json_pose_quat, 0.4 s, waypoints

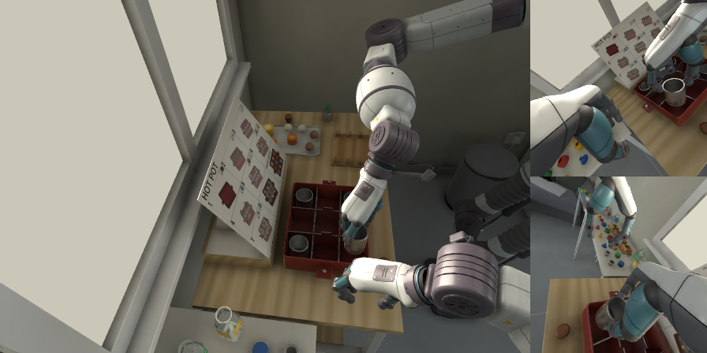R 565 323 169, 0 0 -100, 62 78 0, 31, tips 21 22 153, 22 92 155, 9 56 79. L 549 514 214, 0 0 -100, -97 25 0, 44, tips 21 -26 153, 30 -90 155, 6 -90 154. Base. Camera 654 819 928, 18 -64 -74, -98 -18 -9
{"right": {"position": [0.565, 0.323, 0.169], "rotation": [0.000, -0.328, -0.945, 0.001], "gripper": 0.031, "thumb": [0.021, 0.022, 0.153], "index": [0.022, 0.092, 0.155], "middle": [0.009, 0.056, 0.079]}, "left": {"position": [0.549, 0.514, 0.214], "rotation": [0.000, -0.613, 0.790, 0.000], "gripper": 0.044, "thumb": [0.021, -0.026, 0.153], "index": [0.030, -0.090, 0.155], "middle": [0.006, -0.090, 0.154]}, "base": [0.000, 0.000, 0.000]}

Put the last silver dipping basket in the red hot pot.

{"right": {"position": [0.566, 0.324, 0.127], "rotation": [-0.006, -0.328, -0.945, 0.002], "gripper": 0.016, "thumb": [0.022, 0.037, 0.151], "index": [0.024, 0.078, 0.153]}, "left": {"index": [0.030, -0.090, 0.154]}}
